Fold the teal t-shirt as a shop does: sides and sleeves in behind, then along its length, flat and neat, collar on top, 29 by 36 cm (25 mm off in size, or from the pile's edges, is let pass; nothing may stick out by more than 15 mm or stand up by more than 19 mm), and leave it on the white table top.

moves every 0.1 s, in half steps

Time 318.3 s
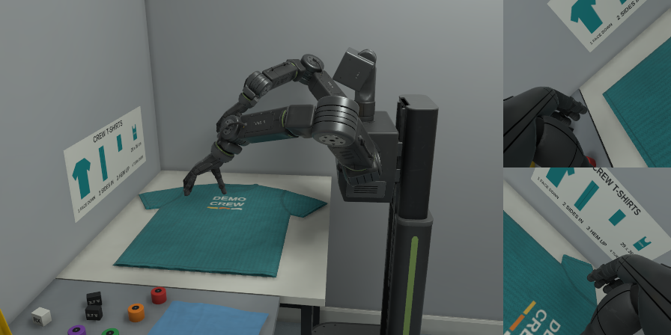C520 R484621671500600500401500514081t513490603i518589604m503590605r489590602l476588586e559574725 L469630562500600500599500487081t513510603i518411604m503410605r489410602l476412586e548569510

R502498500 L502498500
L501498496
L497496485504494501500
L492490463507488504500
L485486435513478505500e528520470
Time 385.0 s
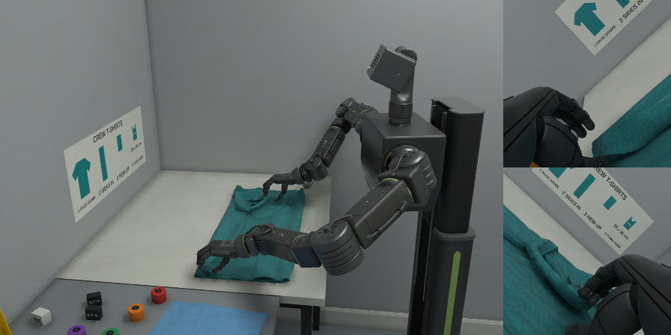C520 R518684674456590508412456517031t513517605i517561605m503560605r490560603l477562591e599616716 L469685555451587509585550484031t513482604i518439605m503439605r489439603l477437592e547634485

R515482497496500481500 L520484494498500491500
R515476497497500479500 L522478493498500489500
R515468495496500474500 L522470493497500485500i500501501
R515458495494500472500 L524462493496500481500
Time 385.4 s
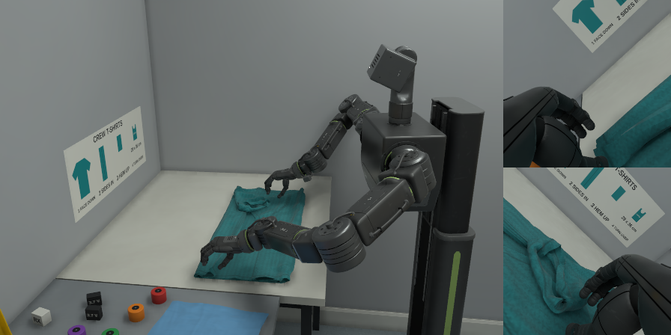C520 R521680674468594507407467518030t513518604i517561605m503560605r490561603l477563592e602613716 L472682554457590508588544484030t513482604i518439605m503439605r489439603l477437592e547631483

R514448495493500470500 L522452495495500478500e492444490
R513442497493500470500e524484502 L520446494495500476500
R509440496493498470500 L515444497495500476500
R507444496492498471500 L513448497495500478500
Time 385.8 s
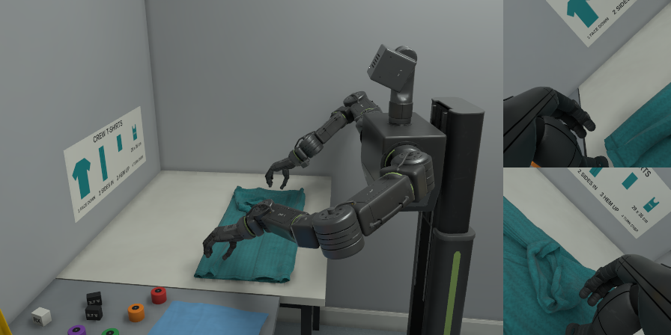C520 R523672673484599504403484518030t513518604i517561605m503560605r490561603l477563592e606609716 L475674553469595506593532483030t513482604i518440606m503439605r489439603l477437592e546623482

R505452495493498476500 L509456498496502483500
R505464497494500480500 L507468498497500487500
R505476497 L502480499
hold
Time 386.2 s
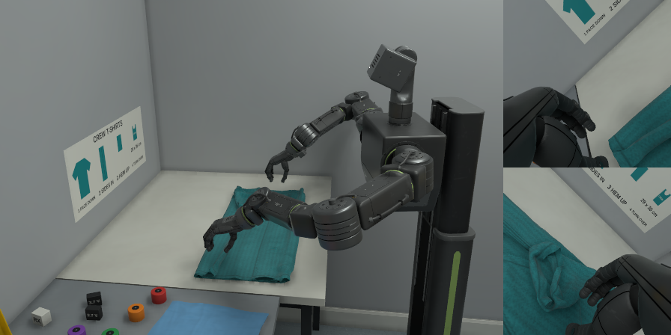C520 R524666673494600501402494518030t513518604i517561605m503560605r490561603l477563592e607609716 L476669553475597505595525483030t513482604i518440606m503439605r489439603l477437592e545618482

hold
R502498499
L502498499
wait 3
R493498496
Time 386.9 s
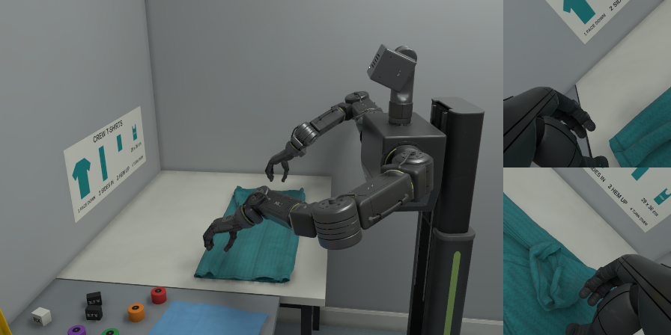C520 R524666673495600501402495518030t513518604i517561605m503560605r490561603l477563592e606608716 L476669553476597505595525483030t513482604i518440606m503439605r489439603l477437592e545617482

R483500492500500498500
R468500486
R457502483499500498500
R444502478499500498500
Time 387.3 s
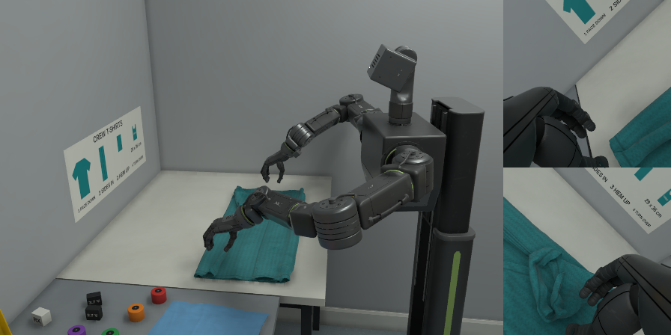C520 R519666671496600501402496518030t513518604i517561605m503560605r490561603l477563592e601611716 L476669553476597505595525483030t513482604i518440606m503439605r489439603l477437592e545617482

R434504474499500496500
R431508471
R428510472499500496500
R428512472
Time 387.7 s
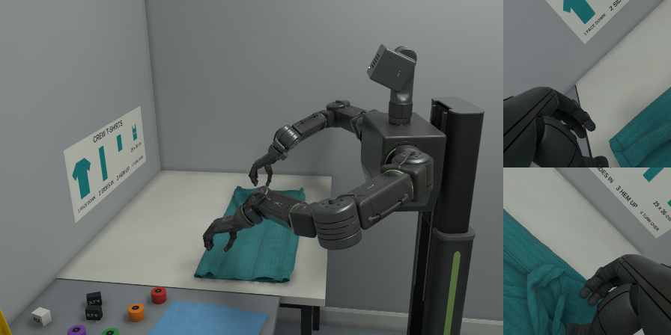C520 R509668667499600500402499518030t513518604i517561605m503560605r490561603l477563592e588616715 L476669553476597505595525483030t513482604i518440606m503439605r489439603l477437592e545617482

R430514473500500498500
R432520473
R434526474
R442532478500500500500
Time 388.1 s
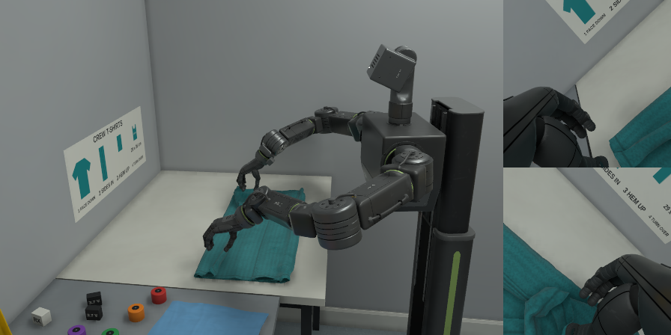C520 R496671662500600500402500518030t513518604i517561605m503560605r490561603l477563592e576621711 L476669553476597505595525483030t513482604i518440606m503439605r489439603l477437592e545617482

R451532480
R463528485
R472522489
R483512492
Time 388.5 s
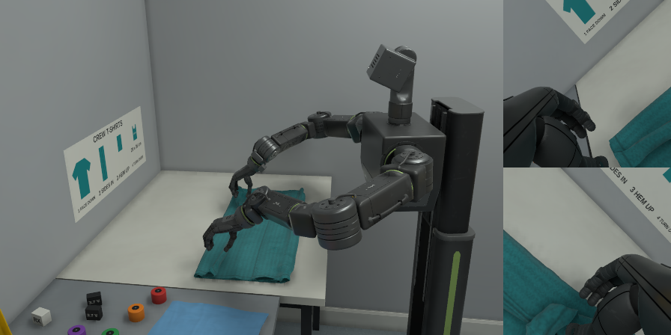C520 R490676660500600500402500518030t513518604i517561605m503560605r490561603l477563592e569625707 L476669553476597505595525483030t513482604i518440606m503439605r489439603l477437592e545617482

hold
hold
R500500500
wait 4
R502502500
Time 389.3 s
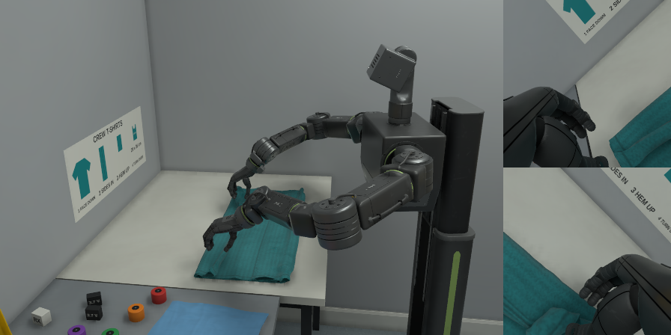C520 R489677659500600500402500518030t513518604i517561605m503560605r490561603l477563592e568625707 L476669553476597505595525483030t513482604i518440606m503439605r489439603l477437592e545617482

R502508500
R500516500
R500522500
R500526500
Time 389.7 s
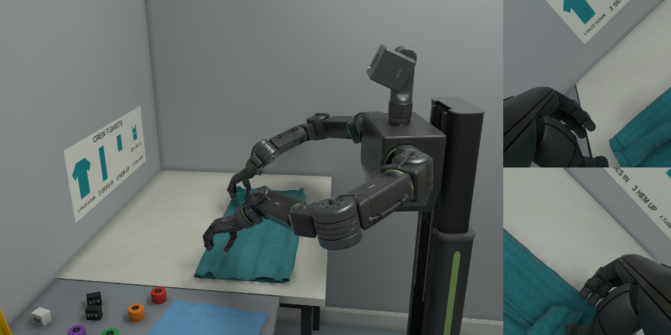C520 R489679660500600500402500519030t513518604i517561605m503560605r490561603l477563592e568626706 L476669553476597505595525483030t513482604i518440606m503439605r489439603l477437592e545617482

R500526500
R500522500
R500518502
hold
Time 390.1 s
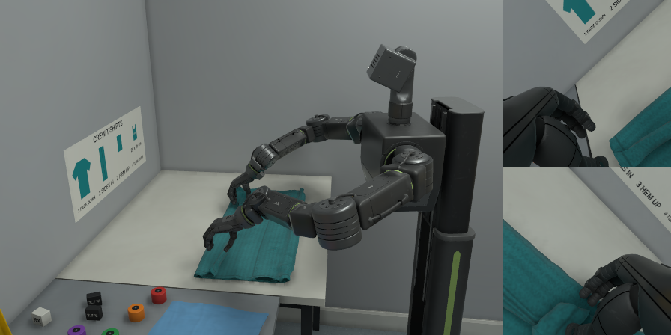C520 R489682660500600500402500518030t513518604i517561605m503560605r490561603l477563592e568628706 L476669553476597505595525483030t513482604i518440606m503439605r489439603l477437592e545617482

R500506500
hold
hold
hold
hold
